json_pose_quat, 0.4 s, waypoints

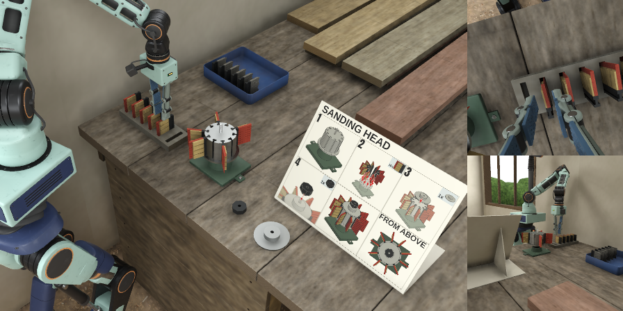R 432 -129 108, -1 1 -100, 25 97 1, 26. Base. Camera -578 -928 1105, 65 35 -68, 50 -87 3
{"arm": {"position": [0.432, -0.129, 0.108], "rotation": [0.004, -0.125, -0.992, -0.006], "gripper": 0.026}, "base": [0.000, 0.000, 0.000]}

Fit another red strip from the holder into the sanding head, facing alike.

{"arm": {"position": [0.433, -0.130, 0.078], "rotation": [0.004, -0.118, -0.993, -0.007]}, "base": [-0.001, 0.000, 0.000]}
